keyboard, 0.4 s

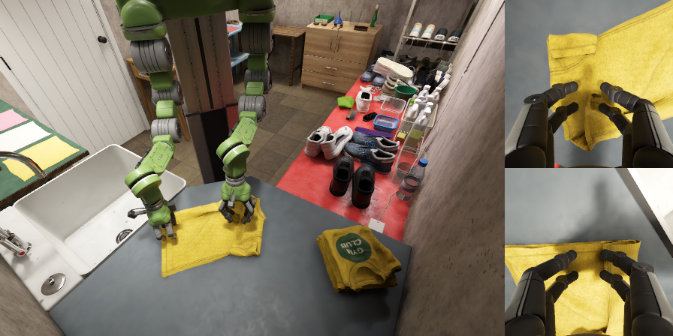R -328 733 464, -1 100 1, -26 -1 97, 34, tips 19 -25 147, 18 25 147, -18 25 147, -18 -25 147. L -80 690 483, -2 98 -18, -99 1 14, 32, tips 18 24 146, 18 -24 146, -18 -24 147, -18 24 147. Base. Camera 1621, -3 69 72, 100 5 0

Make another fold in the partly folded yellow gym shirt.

R> d2 r16 s18 z4 thumb 0 -2 0 middle 0 1 0 ring 0 -1 0 L> d3 r23 s6 i1 e10 l2 z4 thumb 0 1 0 index 0 -2 0 middle 0 -2 0 ring 0 2 0
